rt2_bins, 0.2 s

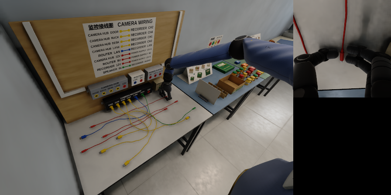R 797 -590 6, 3 -10 -99, 98 -19 5, 18, tips 0 -21 157, 15 20 159, -15 19 159. Base. Camera 288 185 822, 51 -53 -68, -68 -73 6

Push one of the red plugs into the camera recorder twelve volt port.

0 128 128 127 128 128 128 222 128 125 129 128 130 129 128 130 129 128 128 128
